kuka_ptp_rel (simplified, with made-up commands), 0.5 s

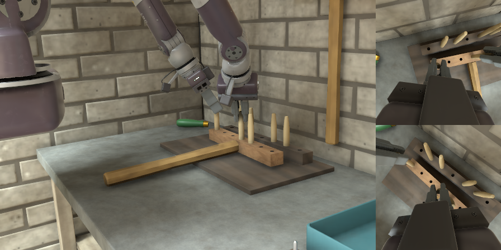R joints -17 66 1 74 -123 -19 98, 623 48 112, 36 39 -85, 74 -67 0, 12. L joints 5 59 3 86 77 16 -103, 632 179 112, 47 -23 -85, -43 -90 0, 12. Torso joints 750. Base. Camera -1 -812 348, 46 85 -23, 87 -49 -5

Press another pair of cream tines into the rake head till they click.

R: PTP_REL {A1 0.13, A2 0.49, A3 -0.28, A4 -0.39, A5 -0.67, A6 -0.26, A7 0.53}
R: GRIP(30.3)
L: PTP_REL {A1 0.04, A2 -0.37, A3 1.02, A4 -0.37, A5 1.74, A6 0.10, A7 -2.28}
L: GRIP(30.0)
